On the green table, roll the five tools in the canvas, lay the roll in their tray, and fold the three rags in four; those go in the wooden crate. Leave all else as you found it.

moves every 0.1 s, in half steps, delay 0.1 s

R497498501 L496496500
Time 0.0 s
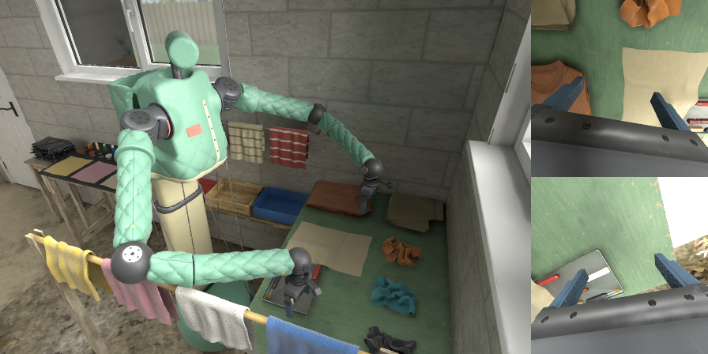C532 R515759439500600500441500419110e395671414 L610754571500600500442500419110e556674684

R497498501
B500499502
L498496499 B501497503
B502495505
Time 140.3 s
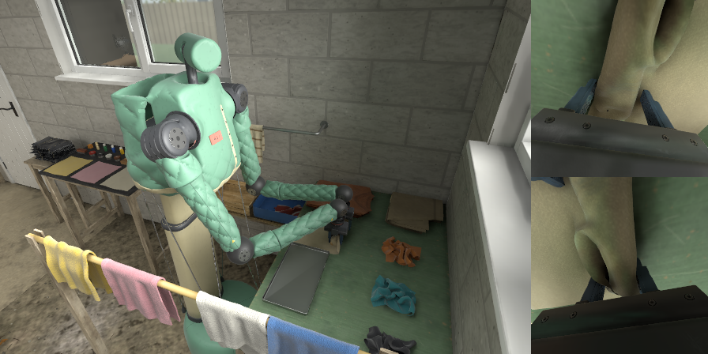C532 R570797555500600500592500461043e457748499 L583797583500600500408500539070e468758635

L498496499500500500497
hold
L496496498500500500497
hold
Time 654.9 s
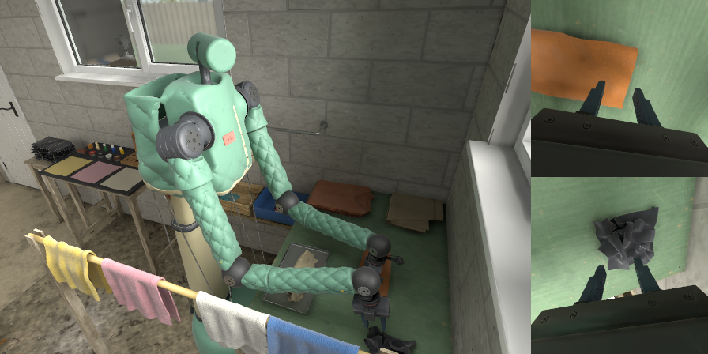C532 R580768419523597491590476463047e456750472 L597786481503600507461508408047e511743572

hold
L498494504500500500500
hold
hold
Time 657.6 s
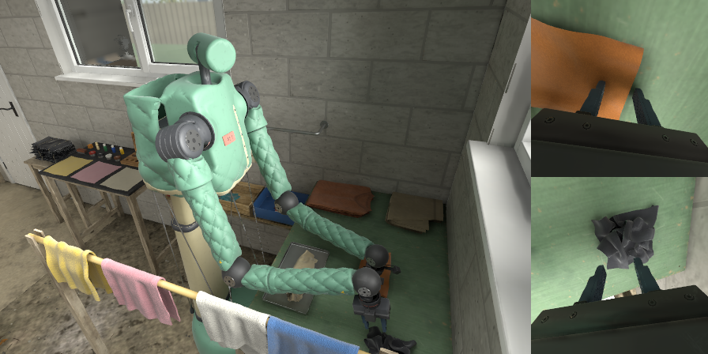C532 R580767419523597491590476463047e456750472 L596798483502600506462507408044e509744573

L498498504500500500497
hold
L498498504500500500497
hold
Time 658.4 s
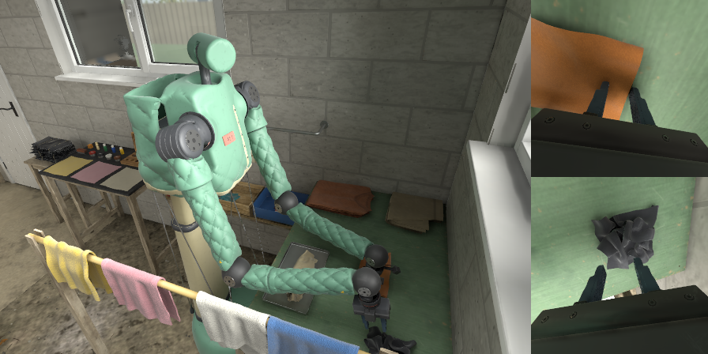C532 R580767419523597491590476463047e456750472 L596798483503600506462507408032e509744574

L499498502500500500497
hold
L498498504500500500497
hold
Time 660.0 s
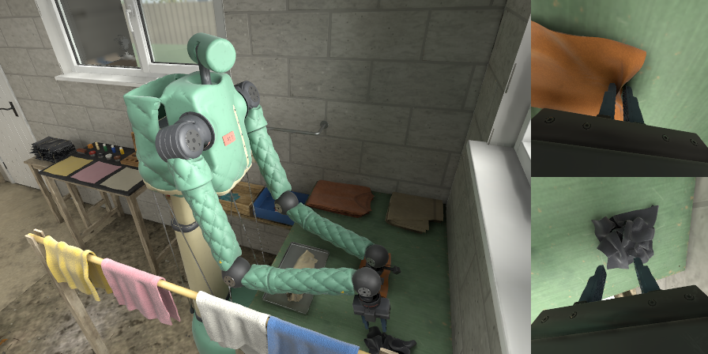C532 R580767419523597491590476463047e456750472 L596798483503600506462507408010e509744574

L499498502500500500497
hold
L498500504500500500497
hold
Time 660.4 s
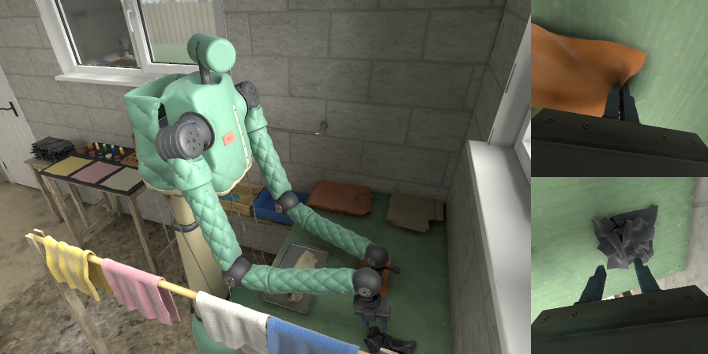C532 R580767419523597491590476463047e456750472 L596798483503600507462507408002e509744573

hold
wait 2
L499486506498500499505
L502472510497500501500
L504462511497500501500
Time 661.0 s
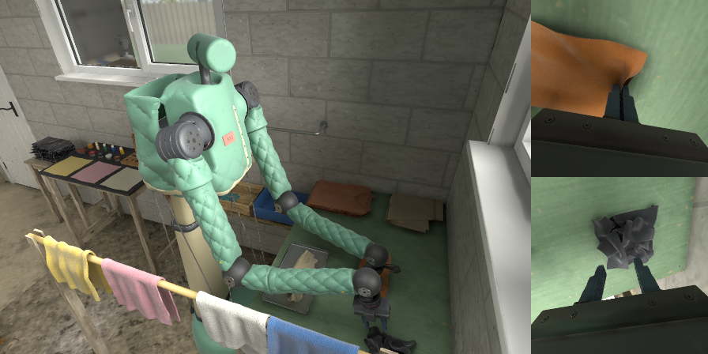C532 R580767419523597491590476463047e456750472 L596796483503600506462506408003e509744574

L506460511497500501500
L503462512497500501500
L503464512497500501500
L501476509497500501500
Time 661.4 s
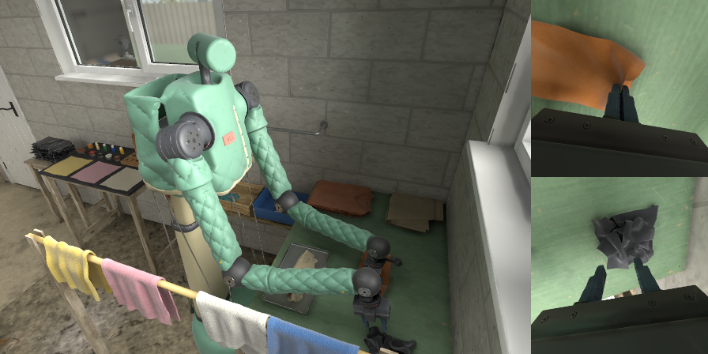C532 R580767419523597491590476463047e456750472 L597788485502600504462504408003e509745576

L500490504
hold
hold
L495510496
L493522491503500499500
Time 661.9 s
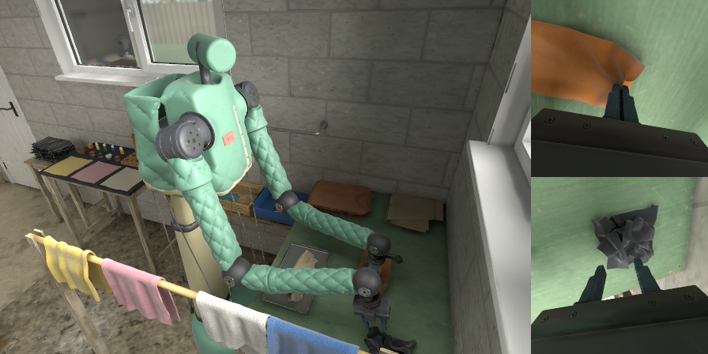C532 R580767419523597491590476463047e456750472 L597788486501600503462503408003e509745575

L494526489
L495522491
L495518496
L497518497
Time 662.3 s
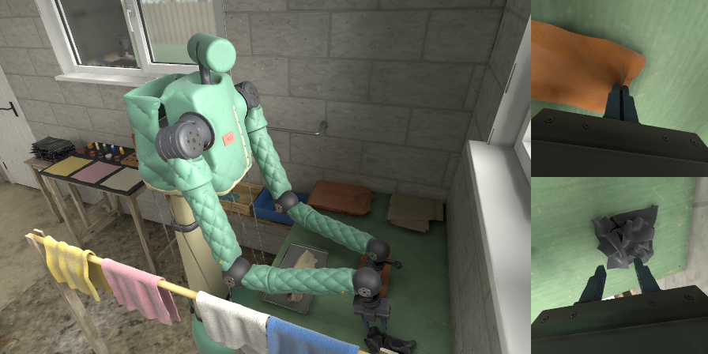C532 R580767419523597491590476463047e456750472 L596793483502600505462505408003e509744574

L498514499
L500512500
L500506500
hold
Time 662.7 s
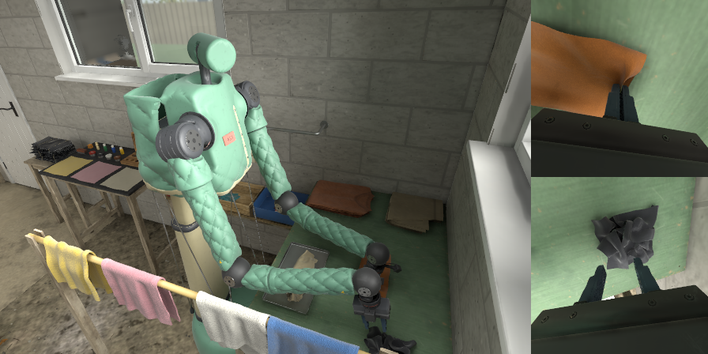C532 R580767419523597491590476463047e456750472 L596797482502600504462505408003e509744573

hold
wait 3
L497496503
hold
hold
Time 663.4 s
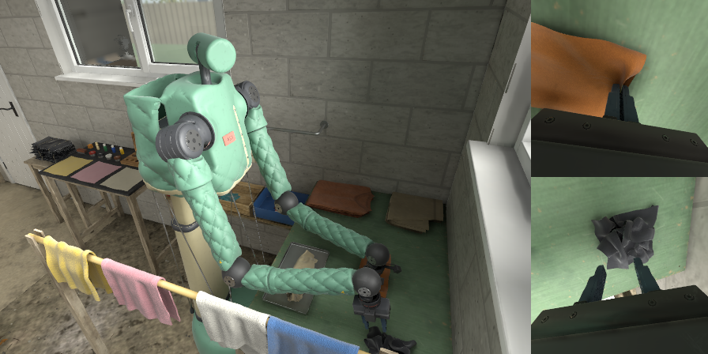C532 R580767419523597491590476463047e456750472 L596797482502600504462505408003e509744573

hold
L499496502500500500540
L499496502500500500540
L499496502500500500540
L499498502500500500528
hold
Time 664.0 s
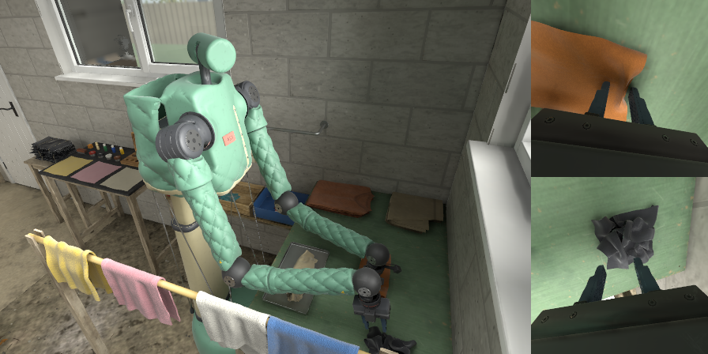C532 R580767419523597491590476463047e456750472 L596797482502600505462505408042e509744573

hold
hold
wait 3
L501498503
L501500503
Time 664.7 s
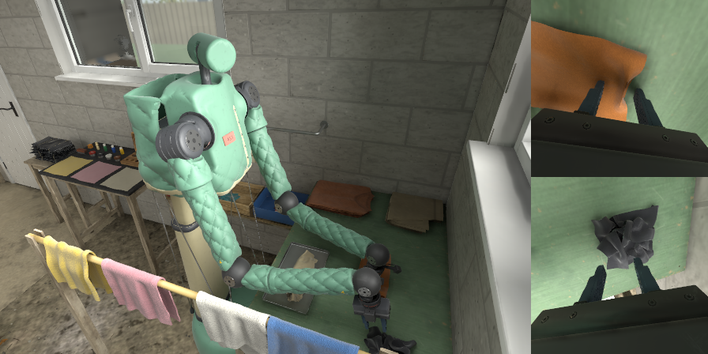C532 R580767419523597491590476463047e456750472 L596797482502600505462505408050e509744573

L500502504
L498504504
L498502504
hold
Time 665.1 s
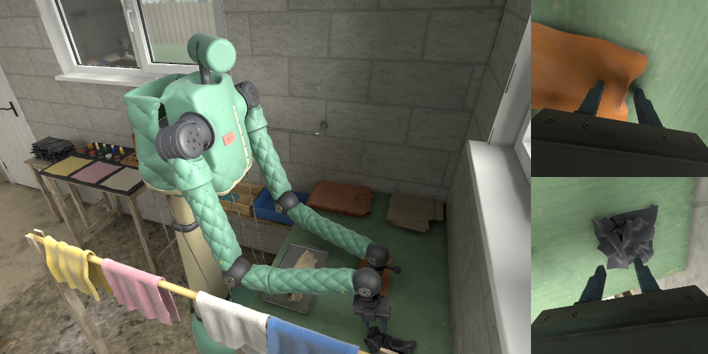C532 R580767419523597491590476463047e456750472 L596798482502600505462505408050e509744573

hold
L499498506501500498492
L502498510
L503498512500500500500
L503498514500500500492
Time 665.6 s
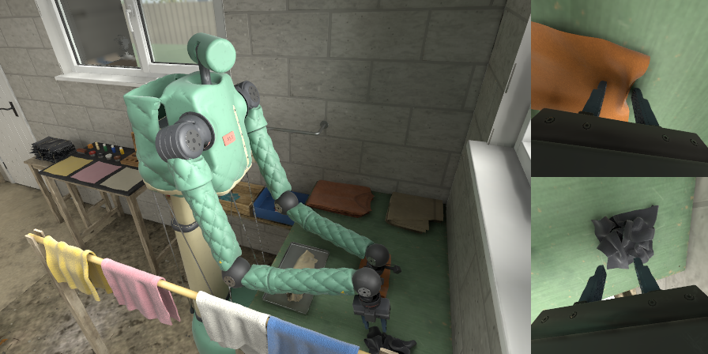C532 R580767419523597491590476463047e456750472 L597798483502600505462505408042e509744574

L503496514500500500500
L503496512500500500492
L503496512
L503498512500500500492
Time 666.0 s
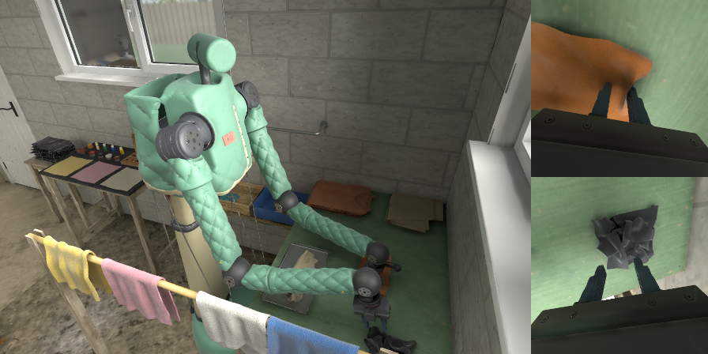C532 R580767419523597491590476463047e456750472 L598798486502600505462505408026e509745576

hold
L500498504500500500492
hold
L499498502500500500496
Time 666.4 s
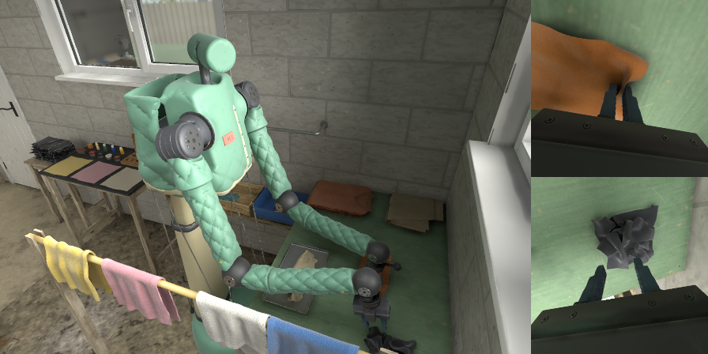C532 R580767419523597491590476463047e456750472 L598798486502600505462505408011e509745576

L499498502500500500494
hold
hold
hold
L498490504498500499497
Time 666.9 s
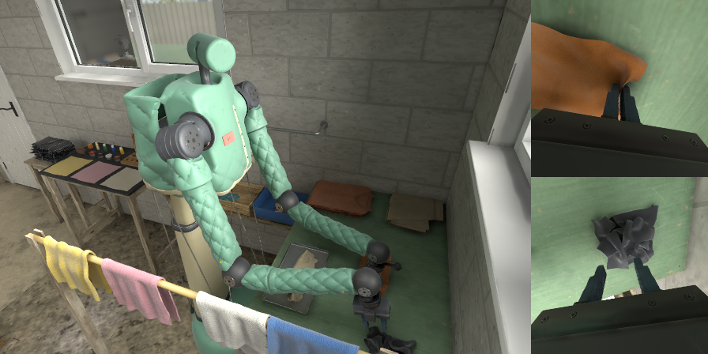C532 R580767419523597491590476463047e456750472 L598797486502600505462505408005e509745576

L498476506497500501505
L498472506497500501505
L498468506497500501505
L499464506
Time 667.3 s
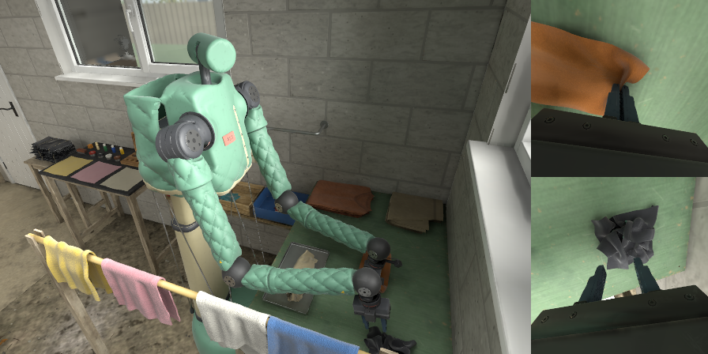C532 R580767419523597491590476463047e456750472 L598792487502600504462504407003e509745577

L501464509497500501500
L502464512495500502500
L503464514491500505500
L507464520489500504500
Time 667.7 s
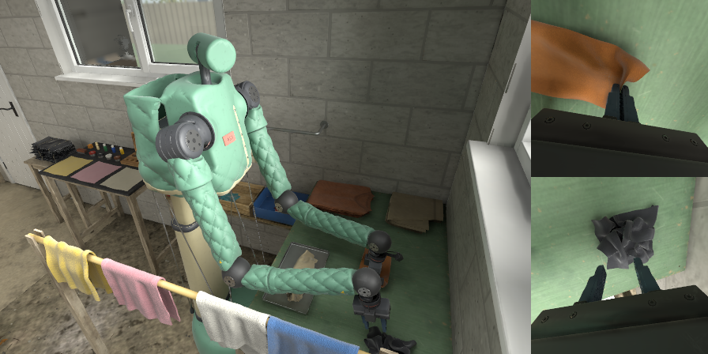C532 R580767419523597491590476463047e456750472 L598785489500600500462500407003e509745578

L509464525487500505500
L508468527487500505500
L508470527487500505500
L509476525489500504500
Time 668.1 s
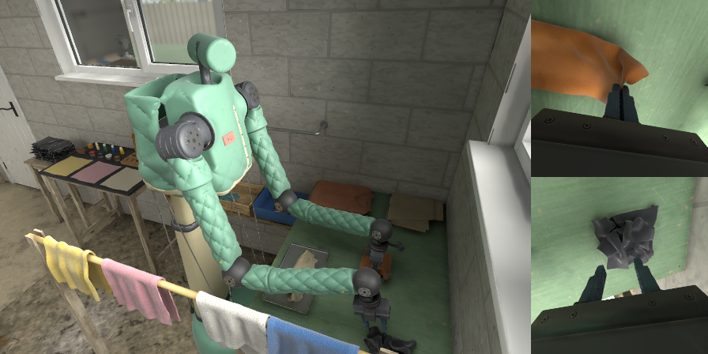C532 R580767419523597491590476463047e456750472 L600779493496600491462490408003e508747581

L510478526489500504500
L510480526489500504500
L508482527489500504500
L508484527489500504500
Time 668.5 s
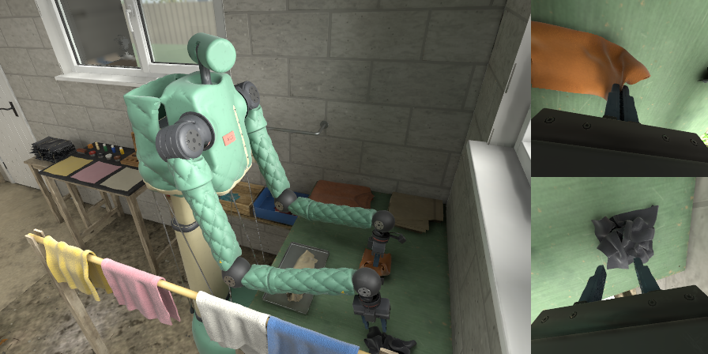C532 R580767419523597491590476463047e456750472 L603775499493598484463482409003e508748584

L508486527489500504500
L509488530489500504500
L510490528492500503500
L507494520495500502500
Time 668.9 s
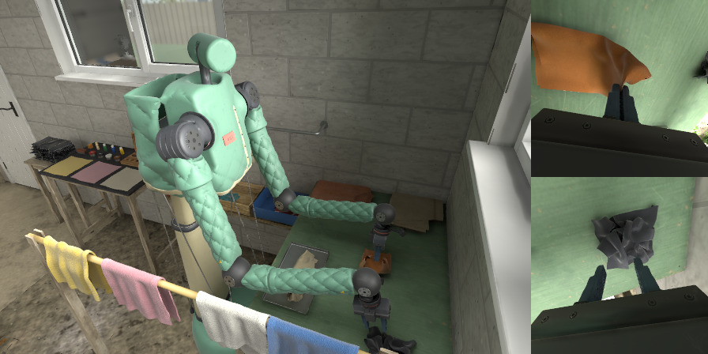C532 R580767419523597491590476463047e456750472 L604773503491597477463476410003e508748586

hold
hold
hold
L504496515495500502500
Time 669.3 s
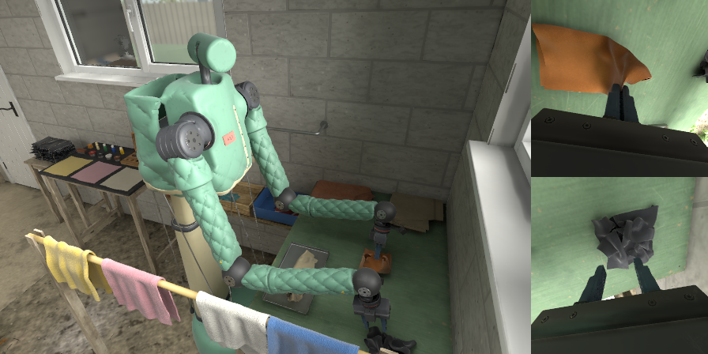C532 R580767419523597491590476463047e456750472 L605773505490597476463474411003e508749587

L508498527492500503500
L512498533489500504500
L511498531489500504500
L511500531489500504500
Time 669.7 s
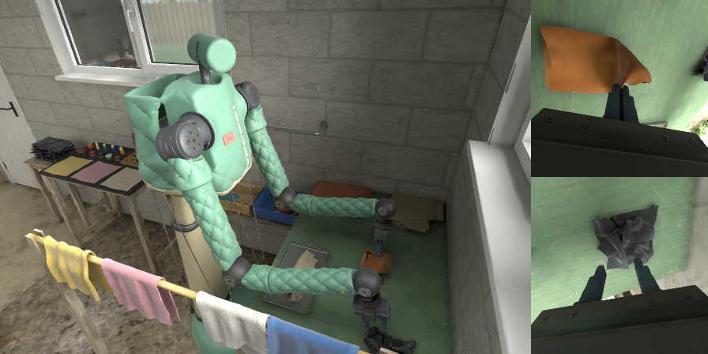C532 R580767419523597491590476463047e456750472 L607773509488595471464468412003e508749589

L509502530489500504500
L510500528489500504500
L509502530489500504500
L510504528489500504500
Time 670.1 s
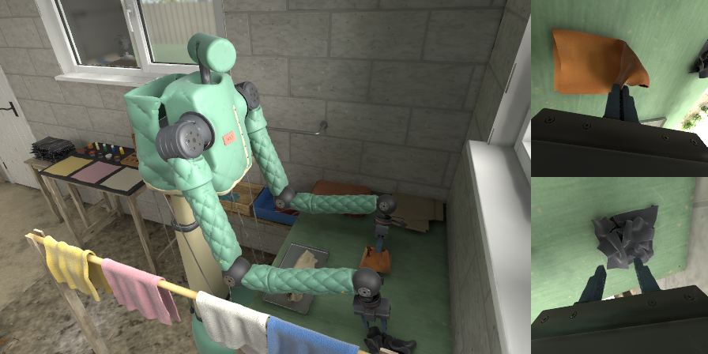C532 R580767419523597491590476463047e456750472 L610774516485592463465460415003e508750593

L509508530489500504500
L510510528490500502500
L510514528490500502500
L509516525489500504500
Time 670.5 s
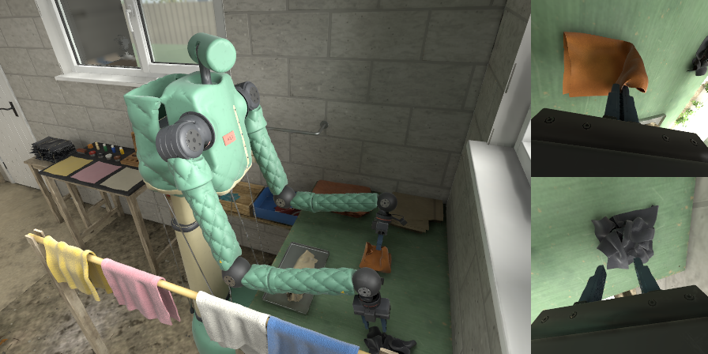C532 R580767419523597491590476463047e456750472 L612776521483589458466454418003e507751595

L507518525489500504500
L508518523489500504500
L507518520489500504500
L505516518490500502500
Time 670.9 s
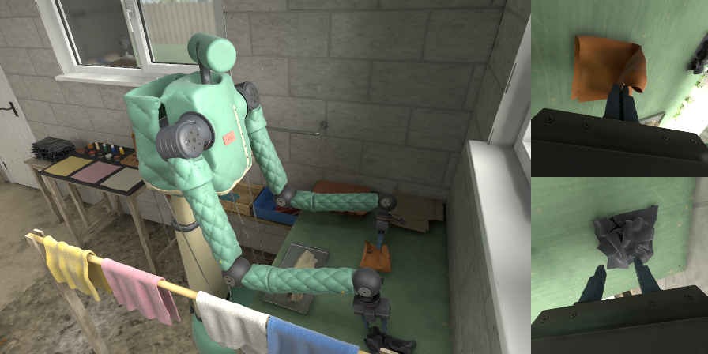C532 R580767419523597491590476463047e456750472 L614781525480585451468447422003e507751598

L504516517493500501500
L504516517495500502500
L504518517494500504500
L503518514492500503500
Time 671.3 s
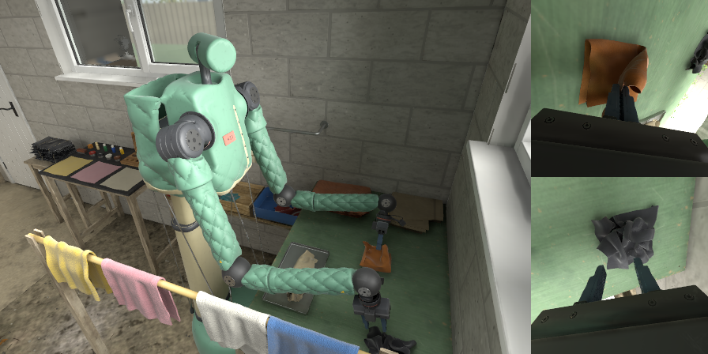C532 R580767419523597491590476463047e456750472 L615785528478582447469443424003e507751599

L503518512493500501500
L502518510495500502500
L502518510495500502500
L501518507493500501500
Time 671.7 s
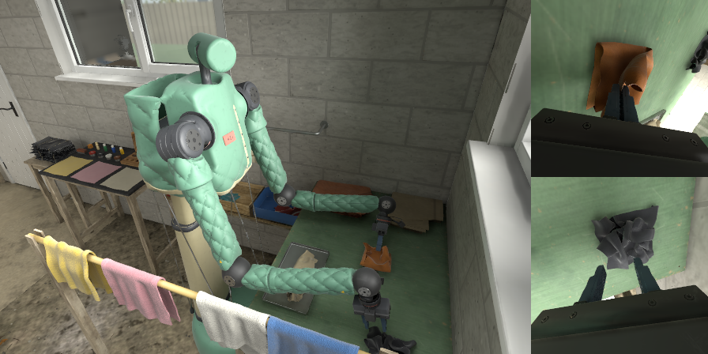C532 R580767419523597491590476463047e456750472 L616789530476579443470439427003e507751600

L499518506493500501500
L498510504
hold
hold
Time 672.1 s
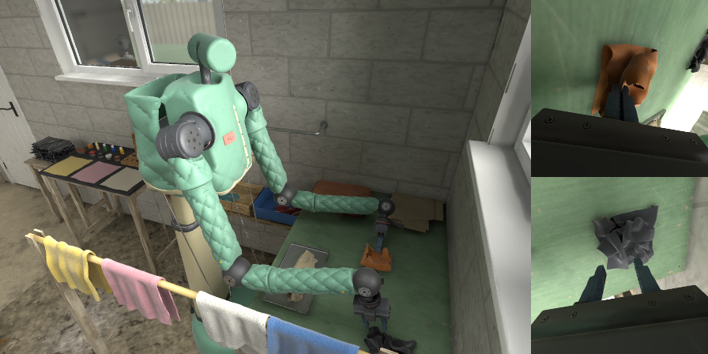C532 R580767419523597491590476463047e456750472 L616793531476577441470436429003e507751601

hold
hold
L500498504
L503502508
L502504510
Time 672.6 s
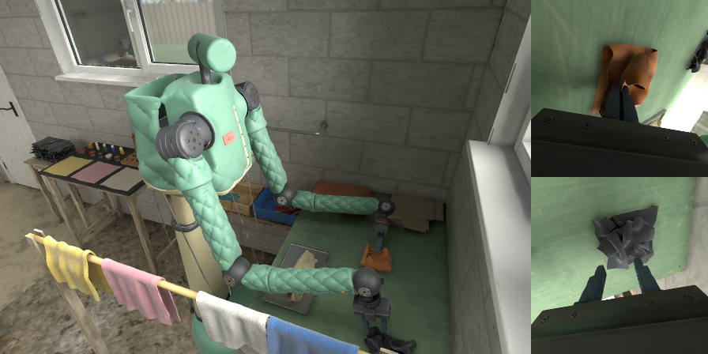C532 R580767419523597491590476463047e456750472 L616793532476577441470436429003e508751601

L502502510
hold
L500498504
hold
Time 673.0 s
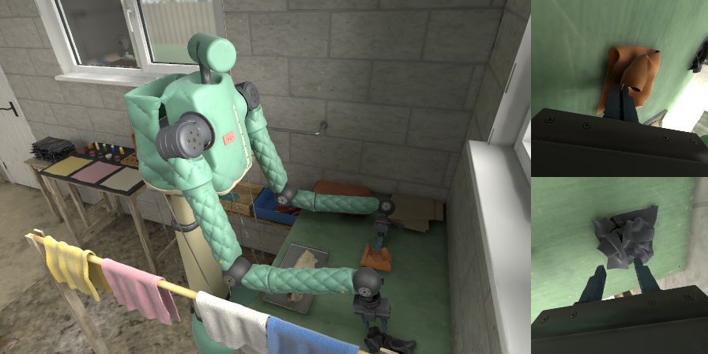C532 R580767419523597491590476463047e456750472 L617794533476577441470436429003e508751602

hold
hold
L497496501499500502519
hold
hold
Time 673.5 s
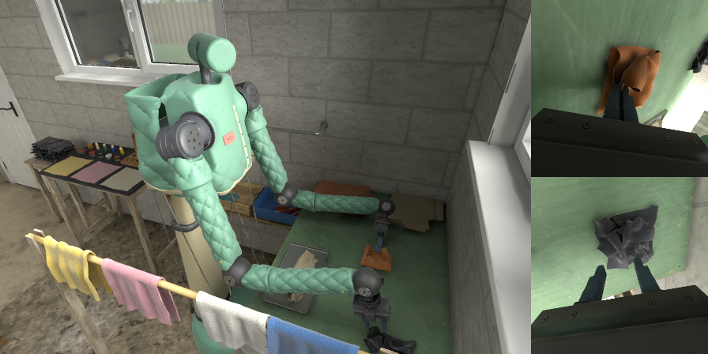C532 R580767419523597491590476463047e456750472 L617794533475576440471435429015e508751602

hold
hold
L499496502
L500494504
L502492510
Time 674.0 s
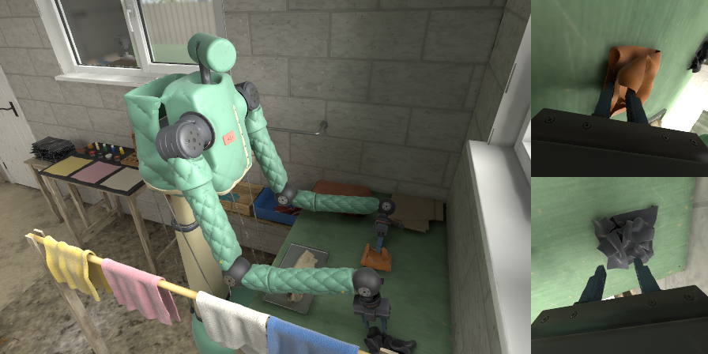C532 R580767419523597491590476463047e456750472 L617793533475576440471435429022e508751602

L504490515
L506486522
L507482525
L509480525
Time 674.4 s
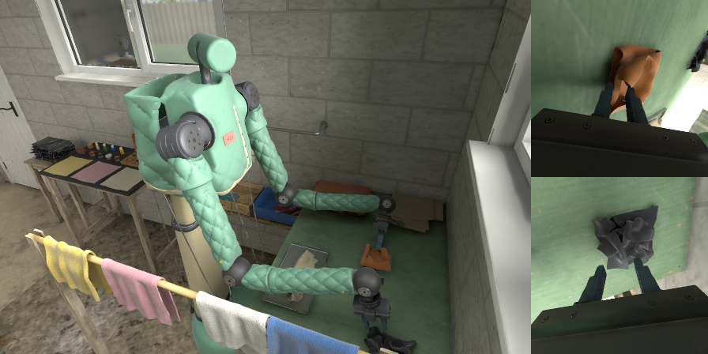C532 R580767419523597491590476463047e456750472 L618791537475576440471435429022e509751604

L508478523503500497500
L507478520509500495500
L505474518513500495500
L505470518515500496500
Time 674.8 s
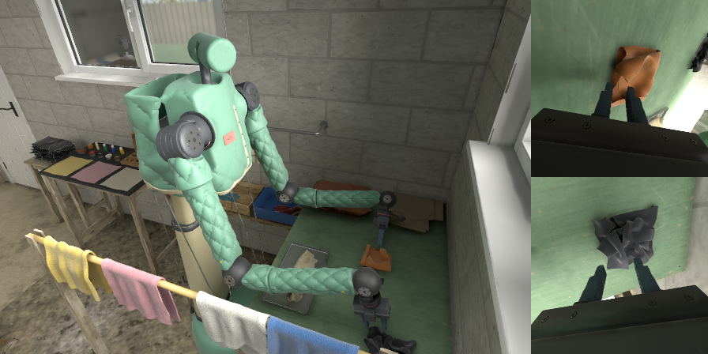C532 R580767419523597491590476463047e456750472 L620788541477579444470439427022e510751606

L504468517516500494500
L503466514514500493500
L502464505517500492500
L502464496525498487500
